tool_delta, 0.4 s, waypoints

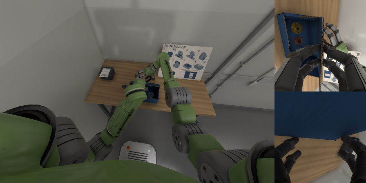R 35 602 534, -57 82 3, -80 -55 -24, 91, tips 18 -54 147, 18 53 147, -18 53 147, -18 -54 147. L 22 482 382, 11 67 74, 10 -74 66, 0, tips 18 9 145, 18 -4 145, -18 -4 145, -18 9 145. Base. Head 8 56. Camera 1574, 0 83 56, 100 0 0

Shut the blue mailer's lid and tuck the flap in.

R501500500500499501501t500500500i500500500m500501500r500499500 L501486503478499500500t500477487i500529481m500528482r500471482 B500500500
